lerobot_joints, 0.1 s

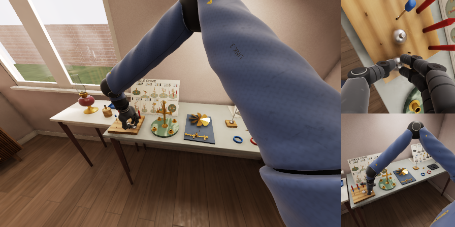R joints 125 -6 -128 99 -50 7 -128, 784 178 860, 36 -2 -93, 72 -63 29, 6, tips 0 -16 177, 15 13 178, -15 13 178. Torso joints 542. Base. Head -7 34. Camera 144 -12 1375, 82 -10 -57, -12 -99 0
{"j1.pos": 124.8, "j2.pos": -6.0, "j3.pos": -128.5, "j4.pos": 99.1, "j5.pos": -49.9, "j6.pos": 7.4, "j7.pos": -128.1, "grip.pos": 4, "thumb_x.pos": 0.0, "thumb_y.pos": -15.8, "thumb_z.pos": 176.6, "index_x.pos": 15.2, "index_y.pos": 12.8, "index_z.pos": 177.9, "middle_x.pos": -15.2, "middle_y.pos": 13.0, "middle_z.pos": 178.1, "t1.pos": 541.6, "forward.pos": 0.0, "left.pos": 0.0, "turn_left.pos": 0.0, "pan.pos": -7.1, "tilt.pos": 34.4}

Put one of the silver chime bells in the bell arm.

{"j1.pos": 124.8, "j2.pos": -6.0, "j3.pos": -128.5, "j4.pos": 99.1, "j5.pos": -49.9, "j6.pos": 7.4, "j7.pos": -128.1, "grip.pos": 1, "thumb_x.pos": 0.0, "thumb_y.pos": -16.8, "thumb_z.pos": 176.6, "index_x.pos": 15.2, "index_y.pos": 8.4, "index_z.pos": 178.3, "middle_x.pos": -15.2, "middle_y.pos": 8.5, "middle_z.pos": 178.5, "t1.pos": 541.7, "forward.pos": 0.0, "left.pos": 0.0, "turn_left.pos": 0.0, "pan.pos": -7.1, "tilt.pos": 34.4}
